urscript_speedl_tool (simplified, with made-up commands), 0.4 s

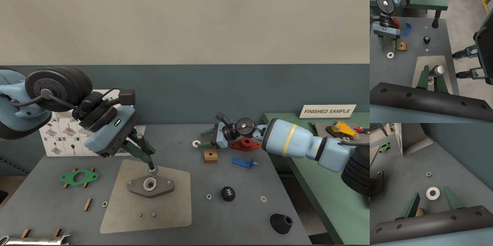R 80 523 399, -77 61 20, 27 1 96, 60. L -90 298 183, 58 80 -15, -26 1 -96, 13. Base. Head 0 46. Camera 1335, 0 72 70, 100 0 0

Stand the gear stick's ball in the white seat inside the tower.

right: speedl(in_tool([0.000, -0.001, 0.002, 0.00, 0.00, 0.00]), a=5)
right: rq_move(116)
left: speedl(in_tool([-0.037, 0.042, -0.008, 0.00, 0.00, 0.00]), a=5)
left: rq_move(255)
set_base([0.000, 0.000, 0.000])
set_head([0.00, 0.00])
